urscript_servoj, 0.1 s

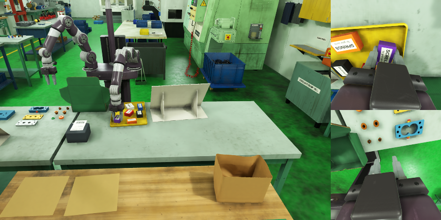R joints 42 17 7 117 4 36 -45, 325 -419 1061, 5 0 -100, 0 -100 0, 36. L joints -11 67 3 67 0 43 1, 568 85 879, 0 0 -100, -18 -98 0, 44. Torso joints 768. Base. Camera 1906 307 1695, -87 8 -49, 8 100 2
servoj([0.7412, 0.2928, 0.1287, 2.0434, 0.0641, 0.6353, -0.7875]) # right
rq_move(156) # right
servoj([-0.1990, 1.1632, 0.0492, 1.1761, 0.0071, 0.7528, 0.0097]) # left
rq_move(137) # left
set_torso([0.768])
set_base([0.000, 0.000, 0.0000])

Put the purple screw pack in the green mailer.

servoj([0.7446, 0.2882, 0.1291, 2.0481, 0.0660, 0.6339, -0.7923]) # right
servoj([-0.1954, 1.0015, 0.0830, 1.3319, 0.0080, 0.7240, 0.0046]) # left
rq_move(163) # left
